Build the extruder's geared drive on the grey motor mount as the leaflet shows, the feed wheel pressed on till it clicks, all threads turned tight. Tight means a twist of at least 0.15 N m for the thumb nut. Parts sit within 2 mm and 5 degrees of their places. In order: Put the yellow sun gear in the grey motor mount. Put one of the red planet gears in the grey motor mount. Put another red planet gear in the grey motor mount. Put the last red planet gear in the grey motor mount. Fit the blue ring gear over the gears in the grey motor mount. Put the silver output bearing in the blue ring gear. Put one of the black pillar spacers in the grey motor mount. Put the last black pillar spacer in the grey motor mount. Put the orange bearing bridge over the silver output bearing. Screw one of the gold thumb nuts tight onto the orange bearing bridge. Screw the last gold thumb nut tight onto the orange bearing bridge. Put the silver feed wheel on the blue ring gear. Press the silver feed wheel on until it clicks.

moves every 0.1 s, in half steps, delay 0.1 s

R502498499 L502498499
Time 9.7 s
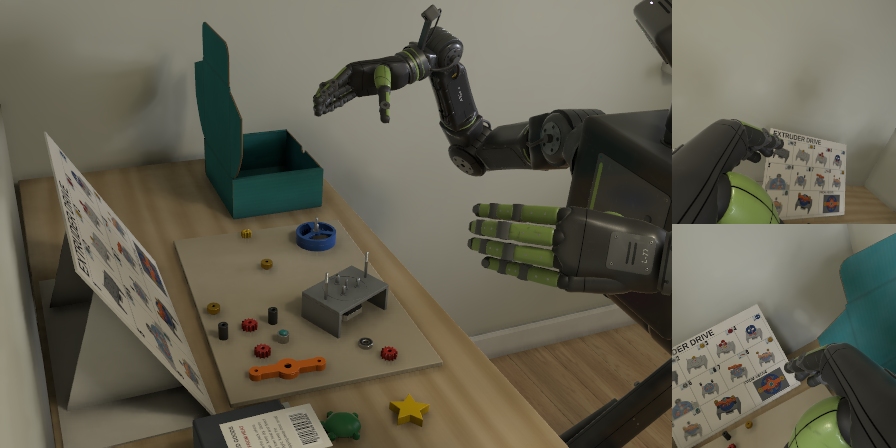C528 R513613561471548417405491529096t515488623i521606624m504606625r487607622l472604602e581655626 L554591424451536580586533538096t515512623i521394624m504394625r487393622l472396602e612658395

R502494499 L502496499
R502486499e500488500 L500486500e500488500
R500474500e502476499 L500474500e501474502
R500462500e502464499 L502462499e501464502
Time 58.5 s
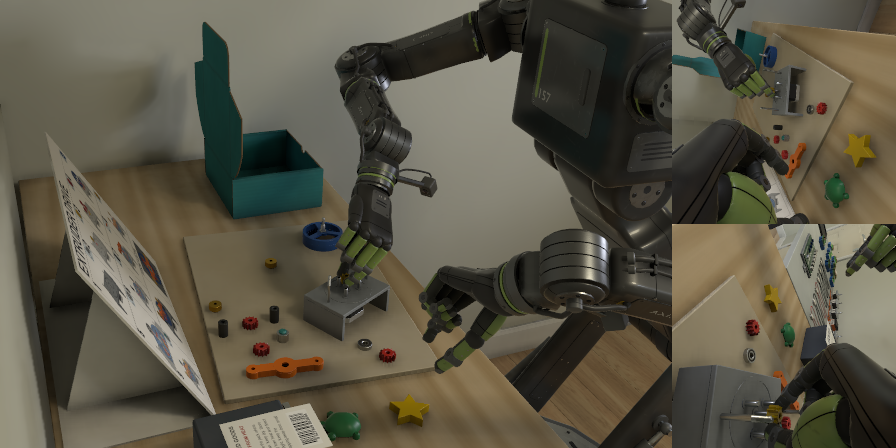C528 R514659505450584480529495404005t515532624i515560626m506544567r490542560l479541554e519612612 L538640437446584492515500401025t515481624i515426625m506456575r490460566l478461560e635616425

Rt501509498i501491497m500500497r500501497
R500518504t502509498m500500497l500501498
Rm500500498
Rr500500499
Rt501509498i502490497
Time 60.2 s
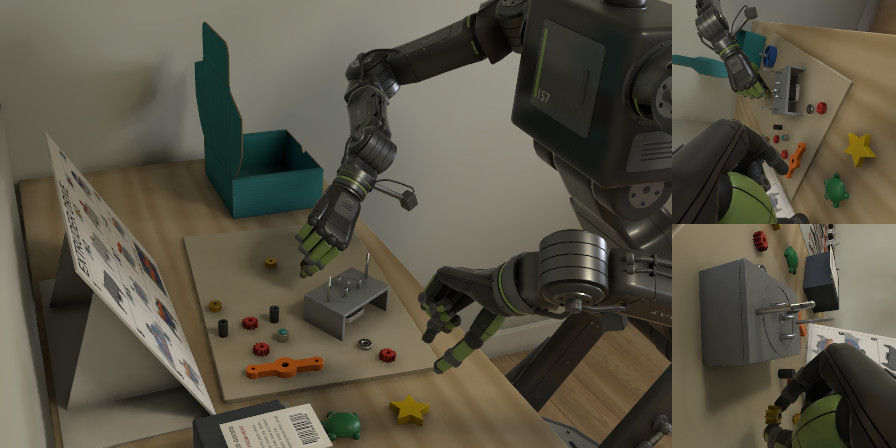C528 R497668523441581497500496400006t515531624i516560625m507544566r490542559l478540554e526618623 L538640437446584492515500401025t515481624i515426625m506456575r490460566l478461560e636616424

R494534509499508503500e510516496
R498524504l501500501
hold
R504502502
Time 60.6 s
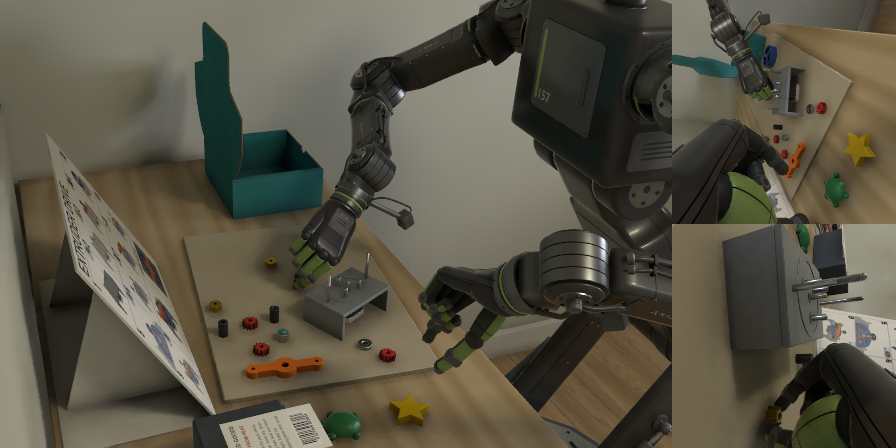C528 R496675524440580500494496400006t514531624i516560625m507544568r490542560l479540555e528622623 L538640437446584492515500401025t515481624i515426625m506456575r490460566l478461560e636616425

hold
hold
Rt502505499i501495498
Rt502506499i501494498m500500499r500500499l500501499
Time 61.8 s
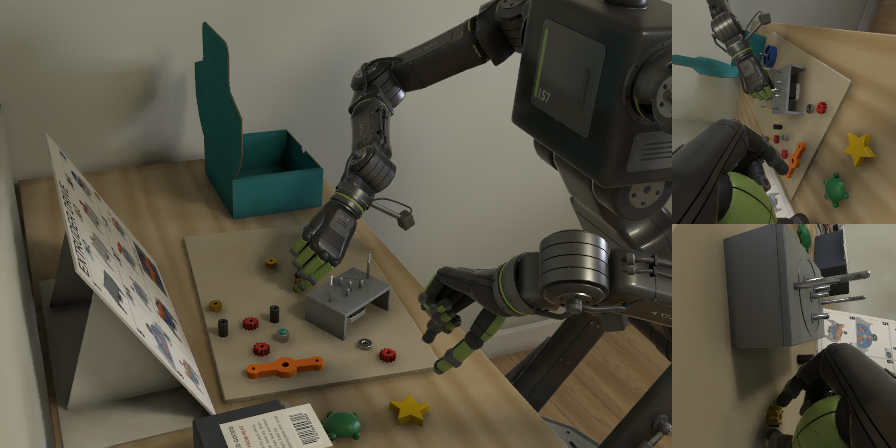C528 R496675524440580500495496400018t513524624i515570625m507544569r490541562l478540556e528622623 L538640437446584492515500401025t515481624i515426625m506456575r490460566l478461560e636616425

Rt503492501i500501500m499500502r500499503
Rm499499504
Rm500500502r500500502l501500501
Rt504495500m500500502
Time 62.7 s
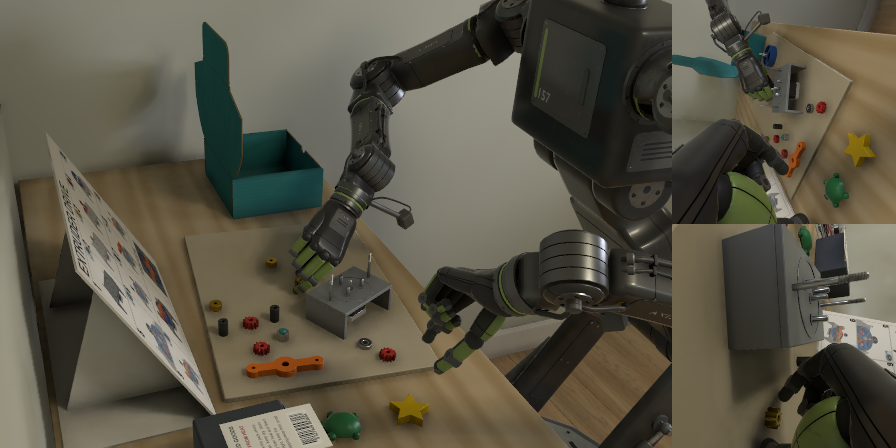C528 R496675524440580499498497400024t515518624i515571625m506543574r490540566l479539560e528621624 L538640437446584492515500401025t515481624i515426625m506456575r490460566l478461560e636616425

R499498506504476491500t503500501
R499498506504478491500t502501501
R499498506504478491500
R499500503502476489500t501502500
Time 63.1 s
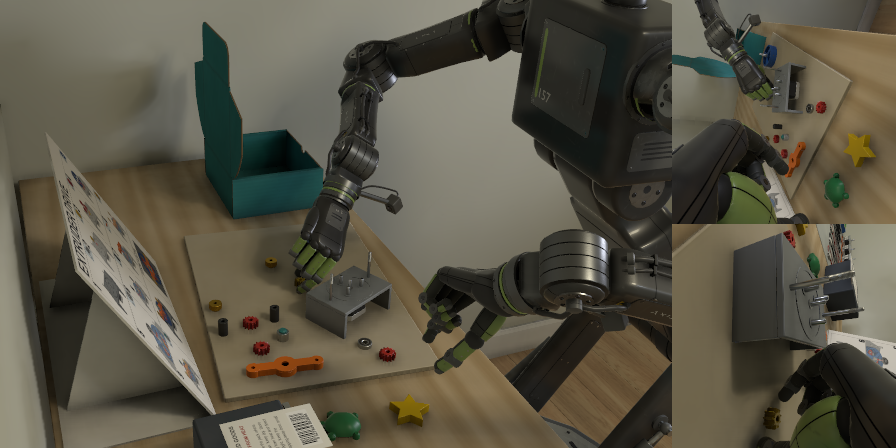C528 R496675524447584492514500401024t517519625i515571625m506543574r490540566l479539560e524613625 L538640437446584492515500401025t515481624i515426625m506456575r490460566l478461560e635616425

R499502503501478490500t500502500
R497502502501486494500
Rt499503499
R498502501t498503499
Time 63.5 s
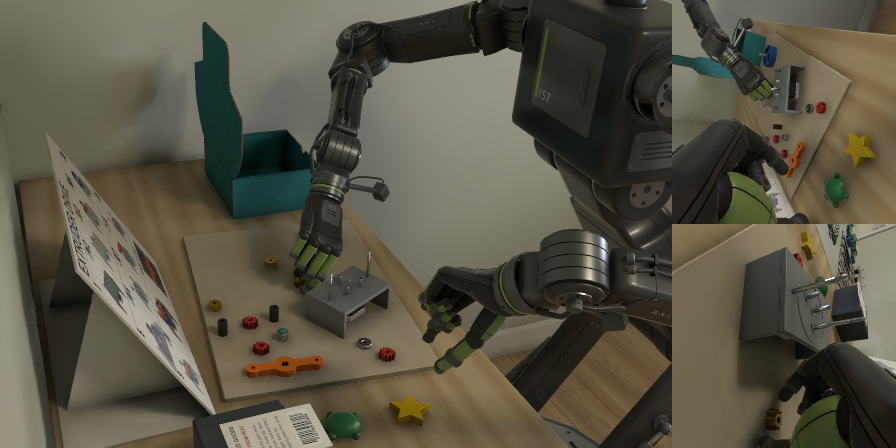C528 R496675525453587487528501404023t517520625i515571625m506543574r490540566l479539560e519604624 L538640437446584492515500401025t515481624i515426625m506456575r490460566l478461560e635616425

hold
Rt499505500i500497500
Rt499505500i499496500
hold
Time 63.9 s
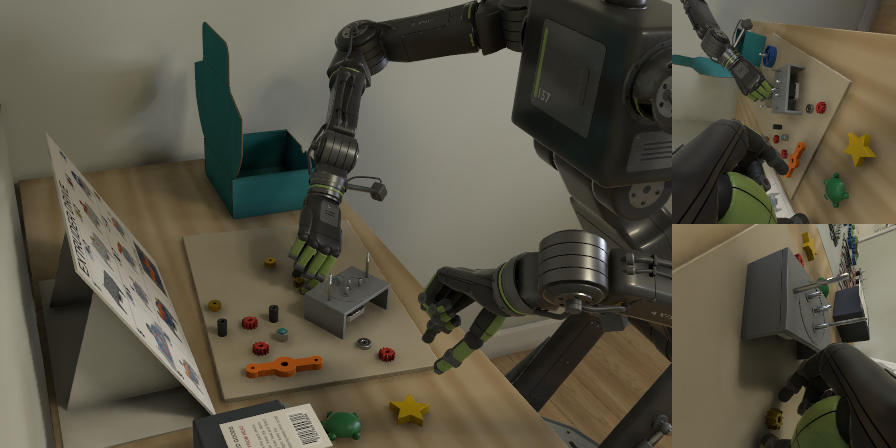C528 R496675525454588487528500404020t515523624i515571625m506543574r490540566l479539560e519604623 L538640437446584492515500401025t515481624i515426625m506456575r490460566l478461560e635616425

Rt500505500i500495500
Ri500495500
Rt500504500i500494500
Rt500504500i501493500
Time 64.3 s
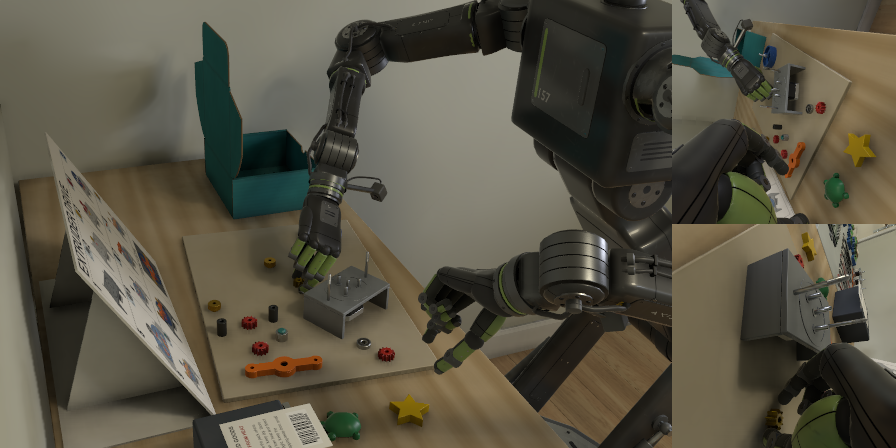C528 R496675525454588486529500404013t515528624i515568626m506543574r490540566l479539560e519604623 L538640437446584492515500401025t515481624i515426625m506456575r490460566l478461560e636616425

Rt500504500i501493500
Rt500504500i501492499
Rt500504500i501491499
Rt500502499i501494498
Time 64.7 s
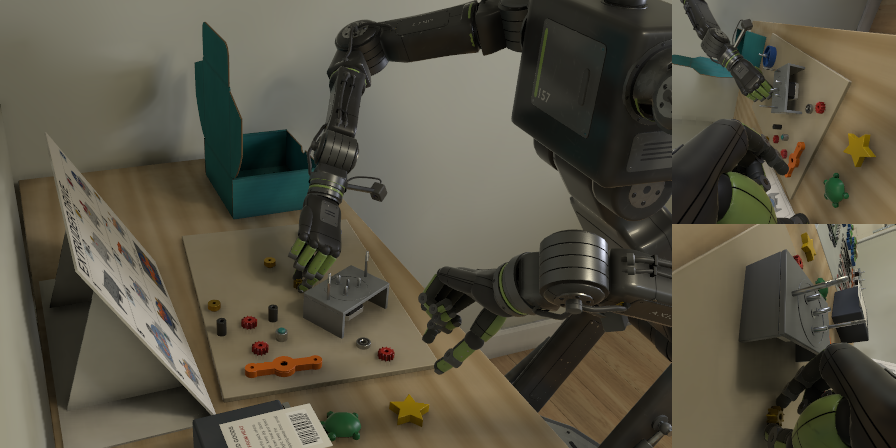C528 R496675524454588486529500404006t515532625i515563626m506544574r490540566l479539560e519604623 L538640437446584492515500401025t515481624i515426625m506456575r490460566l478461560e636616425

Rt501506498i502491497m500500498r500501499l500501499
Rt501511497i502488496m500500497r500500497l501500497
Rt501511497m500500497l501500497
Rm500500497r500500497l501500497
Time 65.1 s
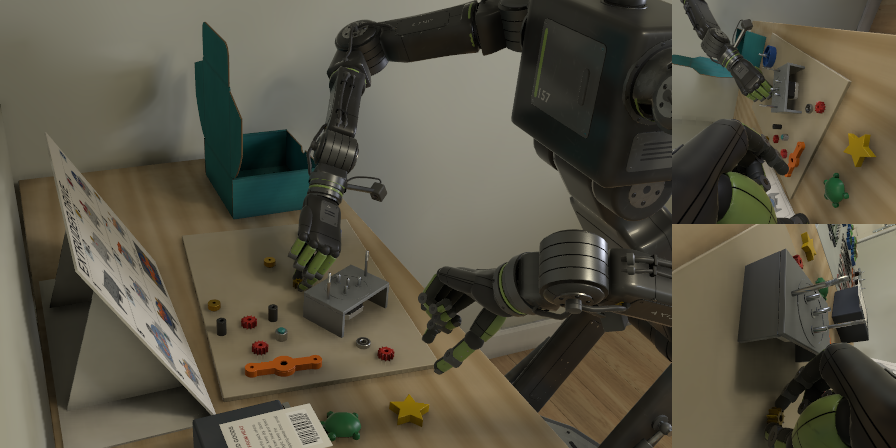C528 R496675524454588486529500404005t515533624i516561626m506544573r490540565l479539558e519604623 L538640437446584492515500401025t515481624i515426625m506456575r490460566l478461560e636616424

R501486502m500500497r500500497l501500497
R503470501m500500497
R512454490t500506498i501493498m500500497r500500497l500500498
R526446477500498500500t501504499i501495499m500500497
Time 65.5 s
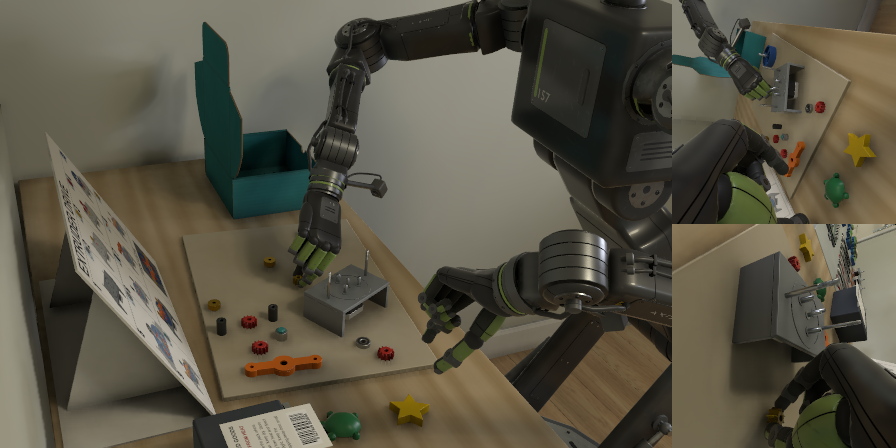C528 R496672525454588487528500404004t515533624i516560626m506544569r491540561l480539555e519602624 L538640437446584492515500401025t515481624i515426625m506456575r490460566l478461560e636616424

R538442462500496500500m500500497r499501499l500501499e486478478
R547442451500496500500m500500499r499502500l500501500
R552450448500496500500
R553458450500496500500
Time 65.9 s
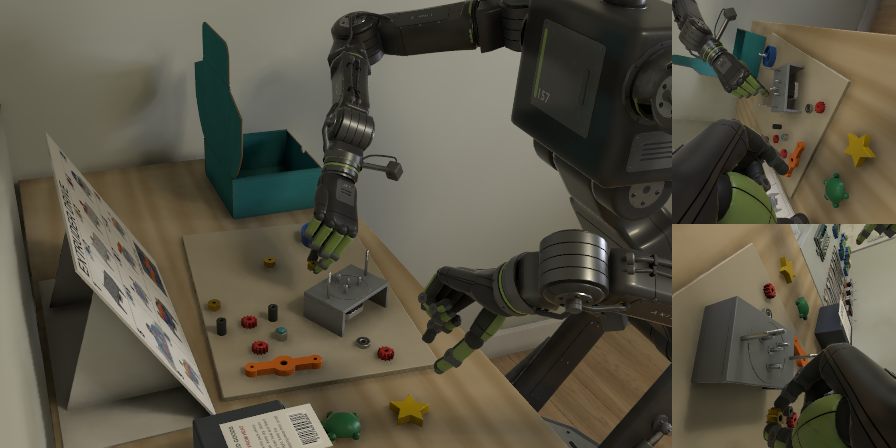C528 R503661517454588486530501405005t515532624i516561626m506544566r490540559l479540553e517599620 L538640437446584492515500401025t515481624i515426625m506456575r490460566l478461560e636616424

R548470456497496499500
R541484460
R529502475500498500500
R514516489
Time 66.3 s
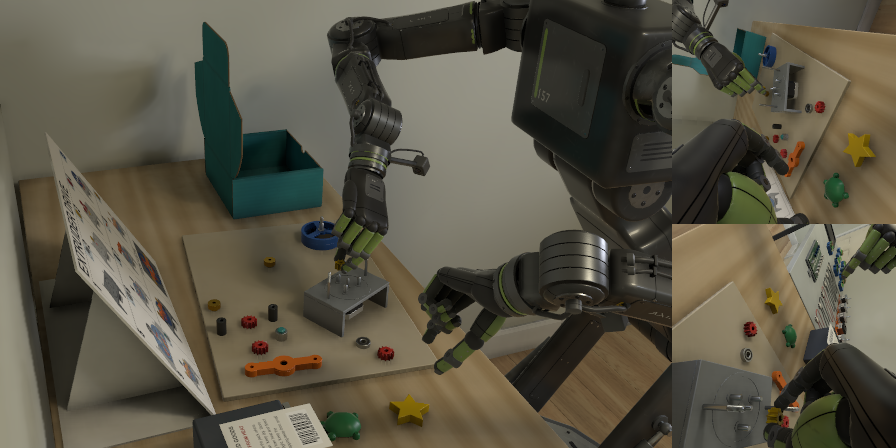C528 R514654506454588484533500406005t516532624i516561626m506544566r490541560l479540554e515600611 L538640437446584492515500401025t515481624i515426625m506456575r490460566l478461560e636616424

R504516500
hold
hold
hold
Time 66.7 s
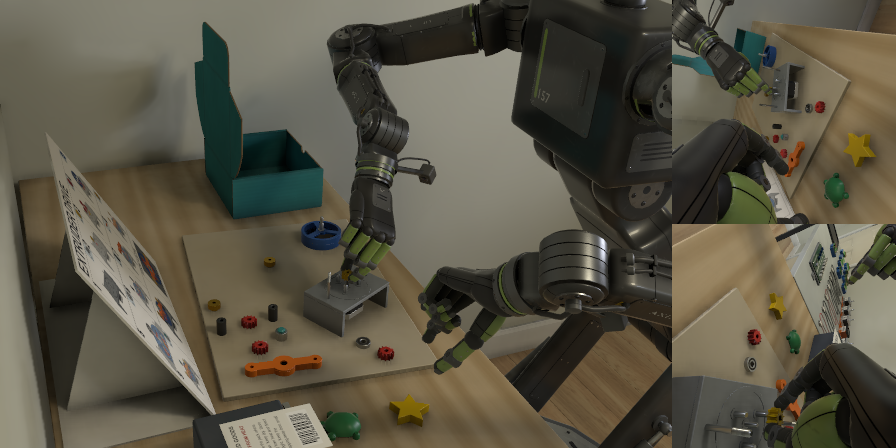C528 R515657505454588484533500406005t516532624i516561626m506544566r490541560l479540554e515602608 L538640437446584492515500401025t515481624i515426625m506456575r490460566l478461560e636616424

R503500508498498501500m500500501r500500501l500500501
R501500513495498503500
R502500518494500502500
R502500518496502500500
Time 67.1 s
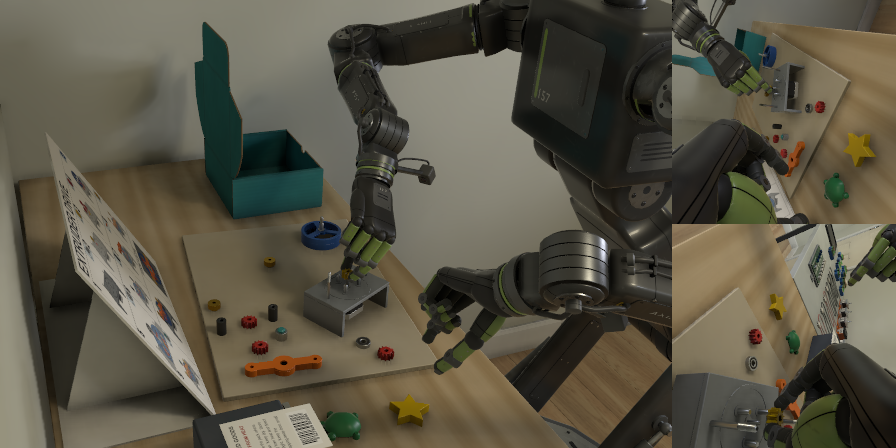C528 R516657507454587481534498406005t516532624i516561626m506544567r490541561l478540555e516603612 L538640437446584492515500401025t515481624i515426625m506456575r490460566l478461560e636616424

hold
R502498503498500501500
R501498502
hold
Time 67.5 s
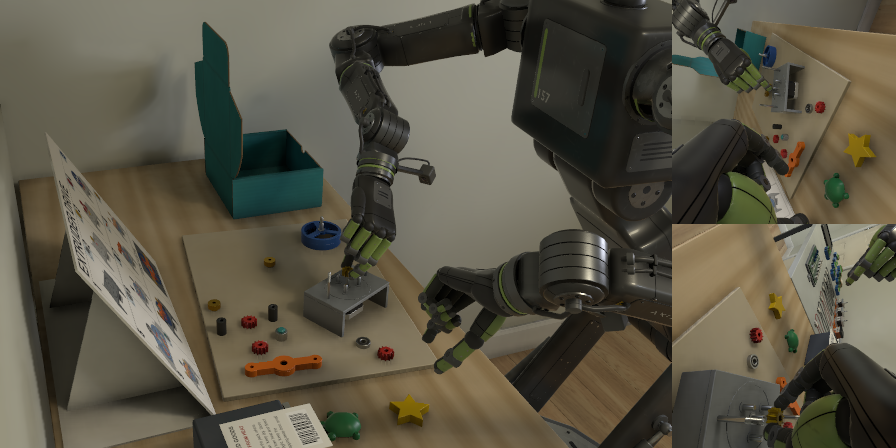C528 R516657508453586480534497406005t516532624i516561626m506544567r490541561l478540555e516604613 L538640437446584492515500401025t515481624i515426625m506456575r490460566l478461560e636616424

hold
R500500504
R502502506
R500504504
R502504503
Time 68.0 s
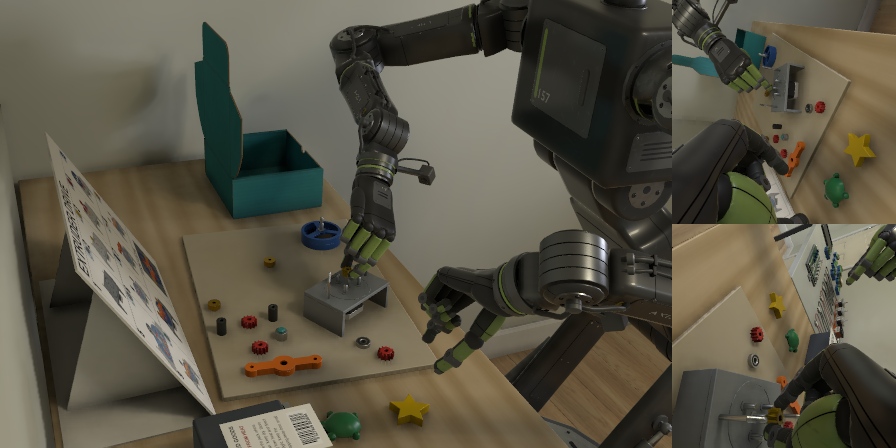C528 R516658508453586480534497406005t516532624i516561626m506544567r490541561l478540555e517604614 L538640437446584492515500401025t515481624i515426625m506456575r490460566l478461560e636616424

R501506502
R501506502
R501506502
R502506503
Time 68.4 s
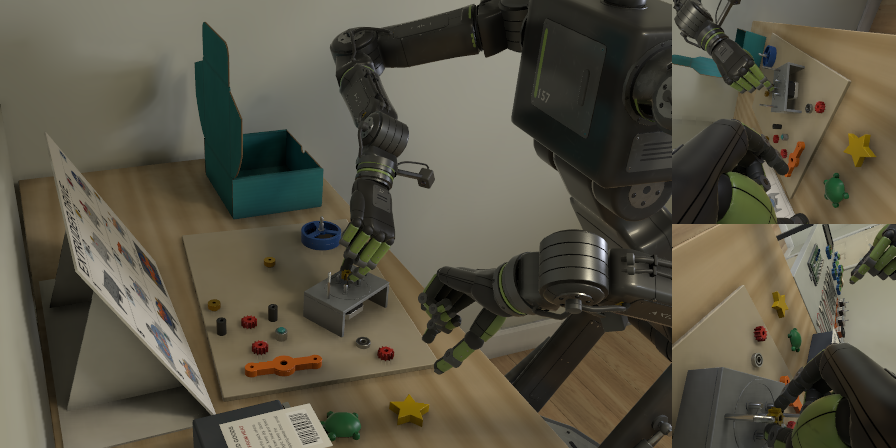C528 R516659508453586480534497406005t516532624i516561626m506544567r490541561l478540555e517605614 L538640437446584492515500401025t515481624i515426625m506456575r490460566l478461560e636616424

R502506503
R501506502
R501506502
R499504503
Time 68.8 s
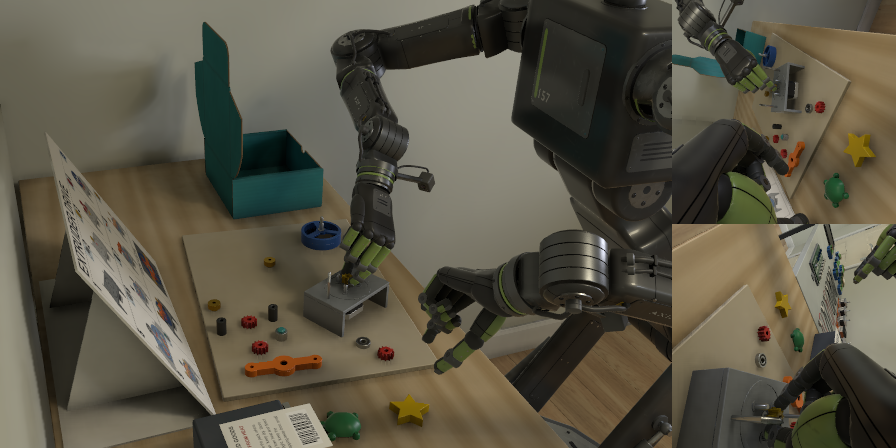C528 R516661508453586480534497406005t516532624i516561626m506544567r490541561l478540555e517606613 L538640437446584492515500401025t515481624i515426625m506456575r490460566l478461560e636616424

hold
hold
Ri500496499
Rt500501500i500499500
R502498503t500499500i500501500
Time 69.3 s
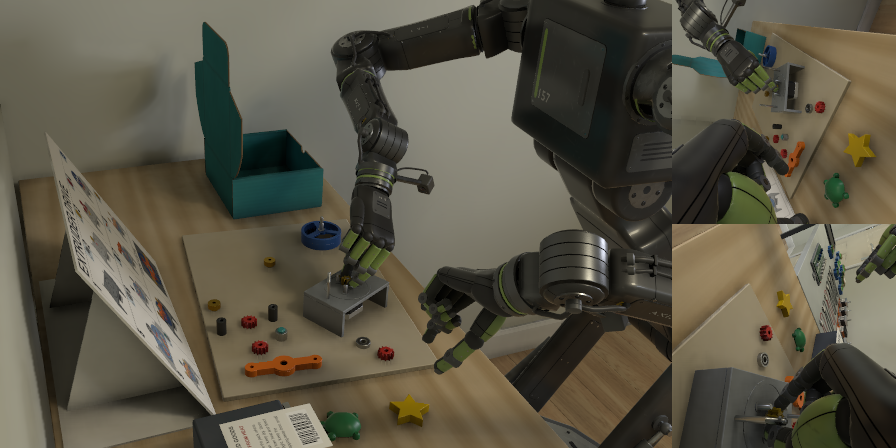C528 R516662508453586480534497406005t516532624i516561626m506544567r490541561l478540555e517606613 L538640437446584492515500401025t515481624i515426625m506456575r490460566l478461560e636616424

Rt500497500i500503500
Rt500495500i500505500
R501498502i499505499m500500502r500500502l500500502
Rt499498500i499503499
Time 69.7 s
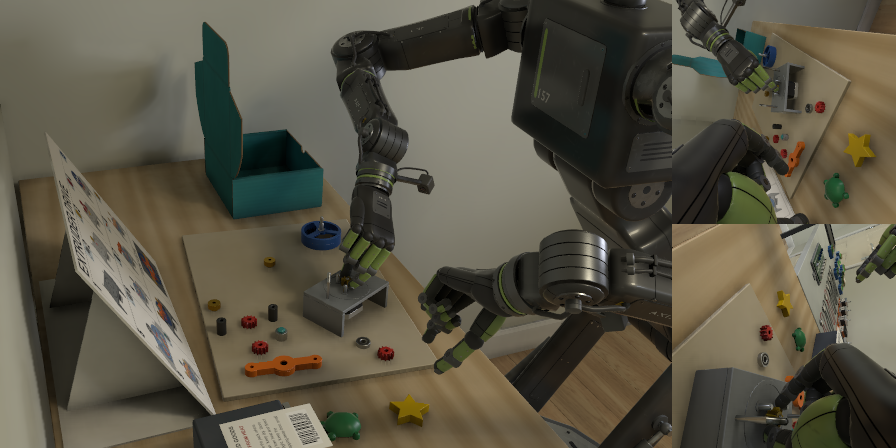C528 R516662508453586480534497406011t516528625i516565626m506544568r490541561l478540555e517606614 L538640437446584492515500401025t515481624i515426625m506456575r490460566l478461560e636616424

Rm500500502r500500502
Ri500499500m500500502r500500502l500500502
Ri500499500m500500502r500500502
Rm500500502r500500502
Rm500500502l501500501
Rm500500502r500499501
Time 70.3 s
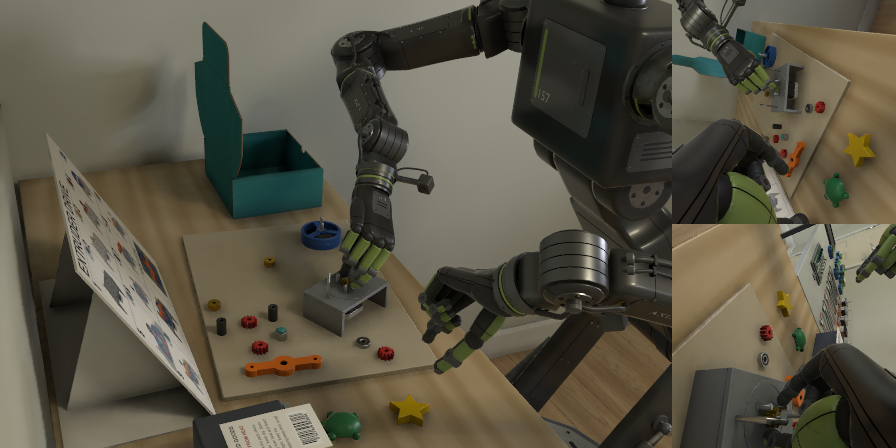C528 R516662508453586480534497406013t515527625i515566625m507544572r490541565l478540558e517606614 L538640437446584492515500401025t515481624i515426625m506456575r490460566l478461560e636616424

R501494502t500495500i500505500m500500502r500499501
R501474502l500499501
R498452501501498502500m500500501
R479440497499494503500i500501500e483446496
R455440488498490504500
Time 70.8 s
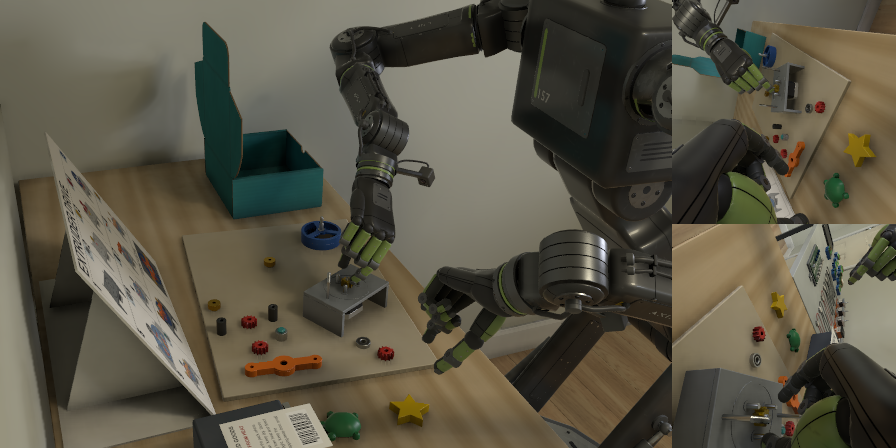C528 R515655508453586480535497406020t515523625i515571625m507544574r490540566l478539559e515600613 L538640437446584492515500401025t515481624i515426625m506456575r490460566l478461560e636616424

R433454481500488504500
R420472478500488504500
R411488476498490504500
R411502476498490504500
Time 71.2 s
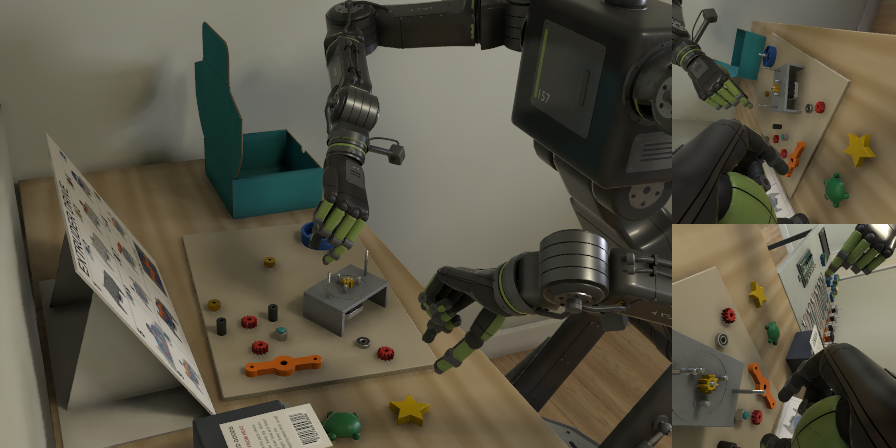C528 R502648504452584477542499409020t515523625i515571625m507544574r490540566l478539559e513590610 L538640437446584492515500401025t515481624i515426625m506456575r490460566l478461560e636616424

R418522479499488506500
R428542479497488507500
R447560486499490506500
R465570494499490506500
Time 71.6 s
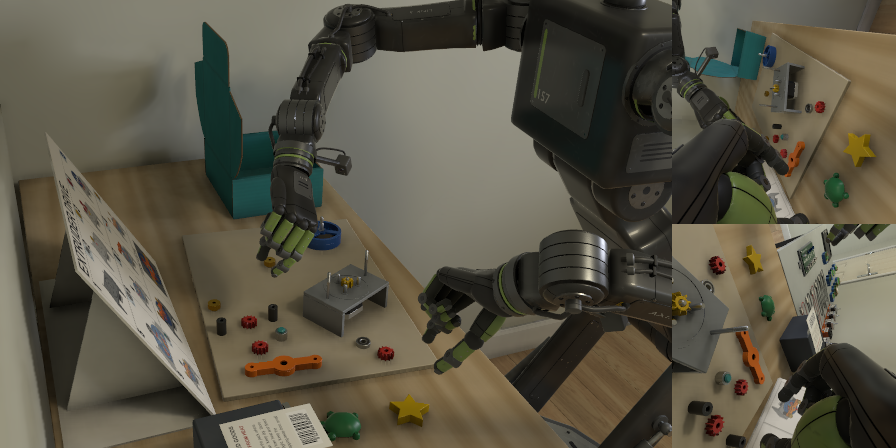C528 R483652498451583472549499413020t515523625i515571625m507544574r490540566l478539559e513593602 L538640437446584492515500401025t515481624i515426625m506456575r490460566l478461560e636616424

R482568497498490504500
R493560500498492504500e515546479
R499546503
R502532503499498503500
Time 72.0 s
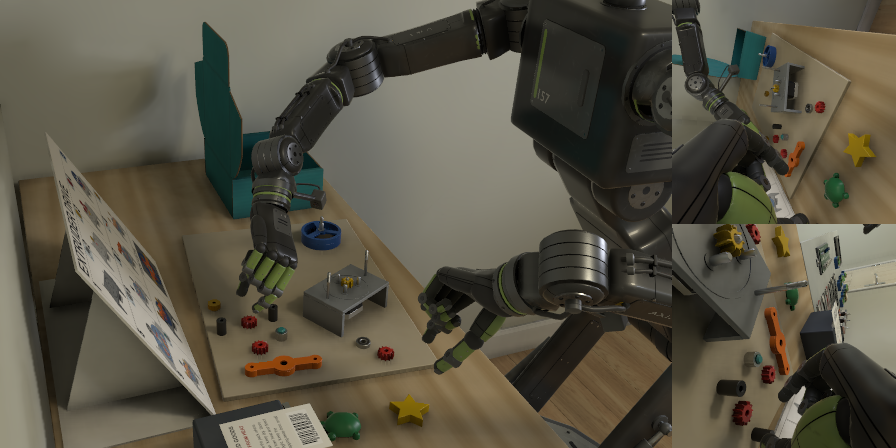C528 R477668496451581468555500416020t515523625i515571625m507544574r490540566l478539559e516607596 L538640437446584492515500401025t515481624i515426625m506456575r490460566l478461560e636616424

R502516503
R501504502
hold
hold
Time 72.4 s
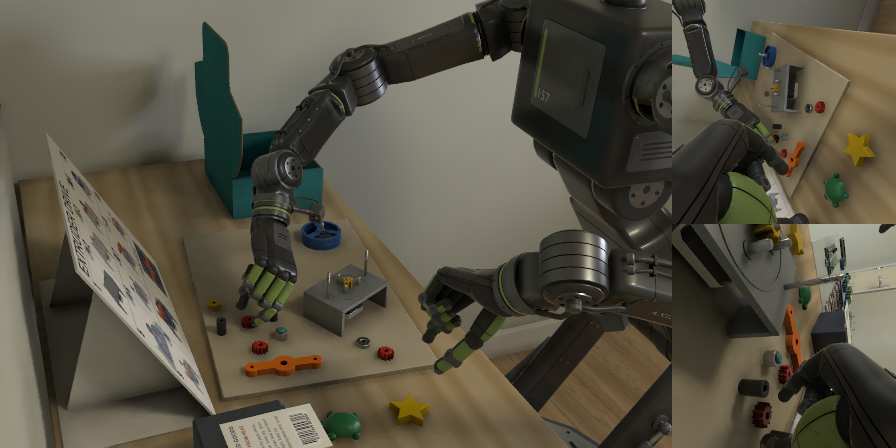C528 R477672496451581467555500417020t515523625i515571625m507544574r490540566l478539559e517609595 L538640437446584492515500401025t515481624i515426625m506456575r490460566l478461560e636616425

R502504503500498500500
R502512503
R502512503500498500500
R502508503
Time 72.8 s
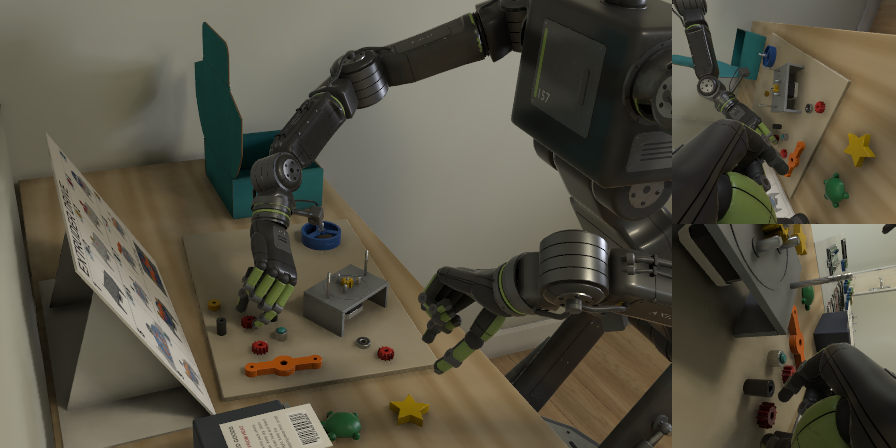C528 R478674496451581467556500417020t515523625i515571625m507544574r490540566l478539559e518610595 L538640437446584492515500401025t515481624i515426625m506456575r490460566l478461560e636616425

hold
hold
R501498502
hold
Rt501506500i500495500
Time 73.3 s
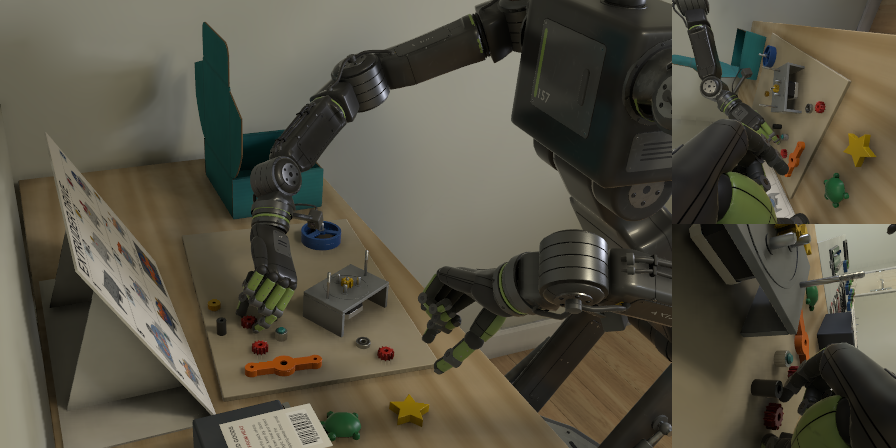C528 R478675496451581467556500417020t515523625i515571625m507544574r490540566l478539559e518611595 L538640437446584492515500401025t515481624i515426625m506456575r490460566l478461560e636616425

hold
Rt500506500i499495500
Rt500505500i500495500
Rt499504500i500495500
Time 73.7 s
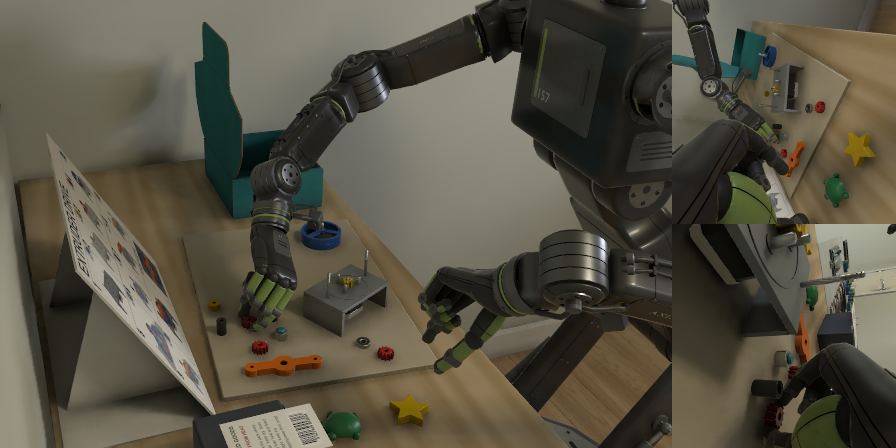C528 R478675496451581467556500417012t515529625i515566626m507544574r490540566l478539559e518611594 L538640437446584492515500401025t515481624i515426625m506456575r490460566l478461560e636616425

Rt500501499i500497499
Rt501506498i501494498m500500499r500500499l501500499
Rt501509497i501491497m500500497r500500497l501500497
Ri501492498
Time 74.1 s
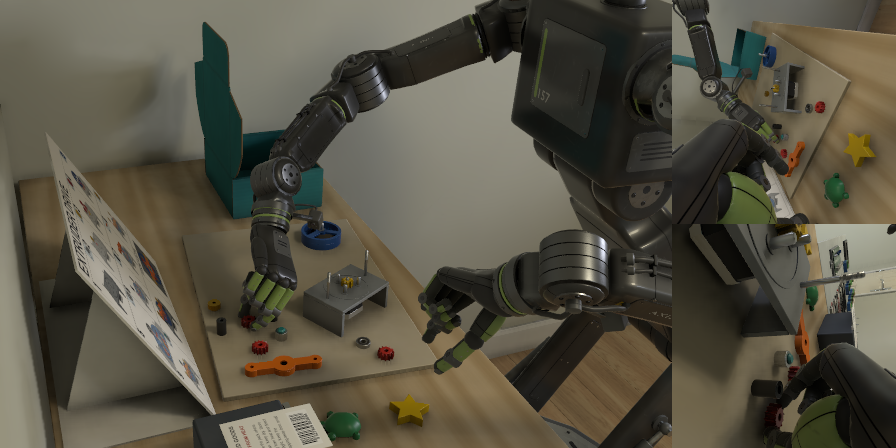C528 R478675496451581467556500417010t515529624i515564625m507544573r490540565l479539559e518611594 L538640437446584492515500401025t515481624i515426625m506456575r490460566l478461560e636616425

Rm500500497r500500497l501500497
R501494502m500500497r500500497l501500498
R501480502m500500497l500500498
R502462503m500500497r500500497l500500498
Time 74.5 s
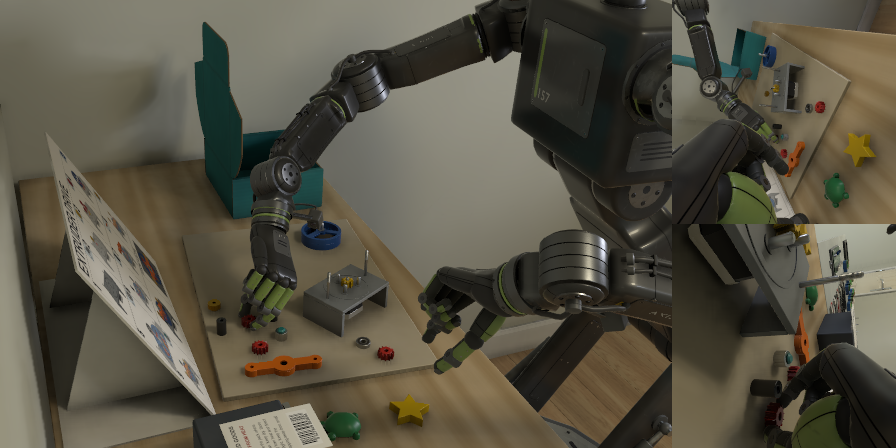C528 R478674496451581467556500417009t515530624i515564625m507544569r490540561l479539555e518611594 L538640437446584492515500401025t515481624i515426625m506456575r490460566l478461560e636616425

R508442505500498500500
R515426505m500500497r500501497l500501498e482452521
R528420511500496500500e483440532
R548422517m500500497l500501498
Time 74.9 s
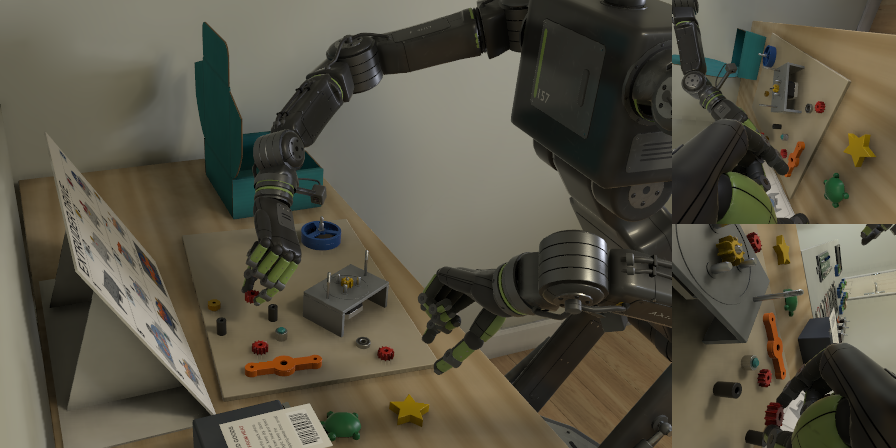C528 R480661497451581466557500418009t515530624i515564625m507544566r490540558l479540553e515604598 L538641437446584492515500401025t515481624i515426625m506456575r490460566l478461560e636616424

R569438523500496500500m500500497r499501499
R584460528500496500500
R590480530
R593492531499496498500m500501500r500501499l500501499
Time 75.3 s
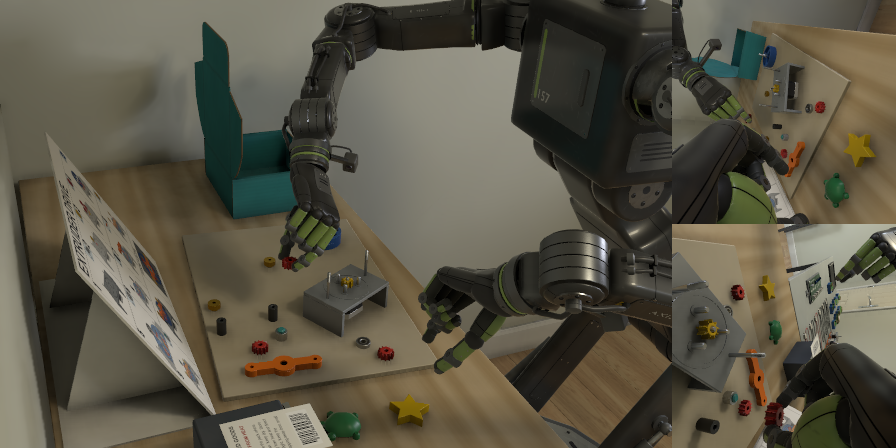C528 R495650502452580465560500420009t515530624i515564625m507544563r490541557l478541552e513592608 L538640437446584492515500401025t515481624i515426625m506456575r490460566l478461560e636616424

R589504529
R582510529502496499500
R569518523
R551524517500498500500
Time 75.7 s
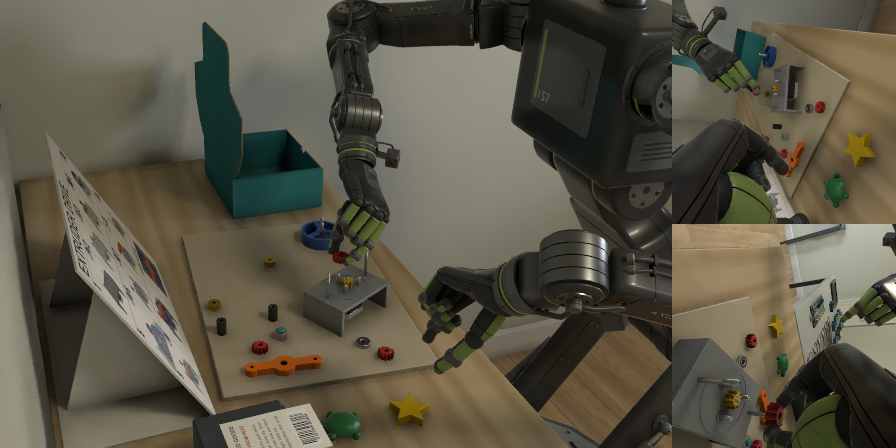C528 R515652508453581463562500422010t515530624i515564625m507545563r490542556l478542551e515593617 L538640437446584492515500401025t515481624i515426625m506456575r490460566l478461560e636616424

R531528511
R513526506
R505516504
hold
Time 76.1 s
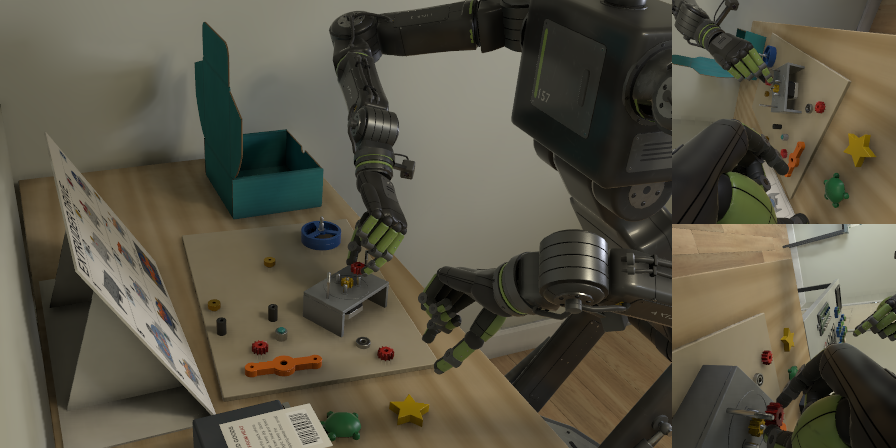C528 R519657509454581463563500422010t515530624i515564625m507545563r490542556l478542551e516599618 L538640437446584492515500401025t515481624i515426625m506456575r490460566l478461560e636616424

R501498502
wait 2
R499500503
R500504504
R502506503
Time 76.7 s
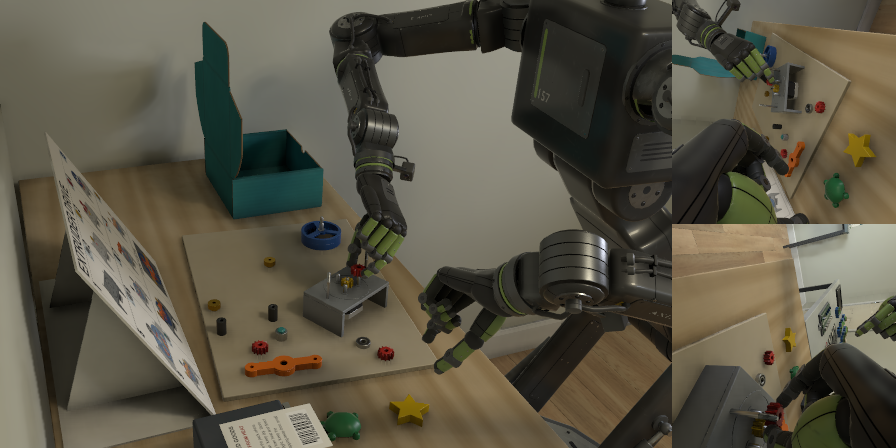C528 R519658509454581463563500422010t515530624i515564625m507545563r490542556l478542551e516599618 L538640437446584492515500401025t515481624i515426625m506456575r490460566l478461560e636616424

R502504503
R502504503
R501506502
R501508502
